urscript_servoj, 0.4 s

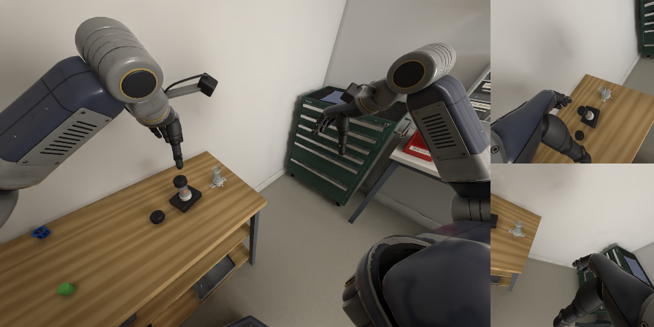R joints 80 91 -46 97 86 -98 15, 437 -403 344, 0 1 -100, 100 0 0, 96, tips 15 -12 123, 21 106 124, 4 106 125, -13 107 122, -28 104 102. L joints 15 106 -59 88 68 -109 65, 494 18 368, 0 1 -100, -100 0 0, 96, tips 15 12 123, 21 -106 124, 4 -106 125, -13 -107 122, -28 -104 102. Torso joints 560. Base. Head -19 40. Camera 117 -35 611, 72 -24 -65, -32 -95 0
servoj([1.3938, 1.5858, -0.8036, 1.6913, 1.4930, -1.7085, 0.2612]) # right
rq_move(0) # right
set_thumb([0.015, -0.012, 0.123]) # right
set_index([0.021, 0.106, 0.124]) # right
set_middle([0.004, 0.106, 0.125]) # right
set_ring([-0.013, 0.107, 0.122]) # right
set_little([-0.028, 0.104, 0.102]) # right
servoj([0.2600, 1.8444, -1.0358, 1.5356, 1.1832, -1.9039, 1.1362]) # left
rq_move(0) # left
set_thumb([0.015, 0.012, 0.123]) # left
set_index([0.021, -0.106, 0.124]) # left
set_middle([0.004, -0.106, 0.125]) # left
set_ring([-0.013, -0.107, 0.122]) # left
set_little([-0.028, -0.104, 0.102]) # left
set_torso([0.560])
set_base([0.000, 0.000, 0.0000])
set_head([-0.3266, 0.6972])

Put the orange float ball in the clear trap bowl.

servoj([1.3908, 1.5820, -0.8102, 1.6797, 1.4873, -1.7039, 0.2500]) # right
servoj([0.2493, 1.8437, -1.0439, 1.5224, 1.1781, -1.8984, 1.1336]) # left
set_base([0.000, 0.001, 0.0001])
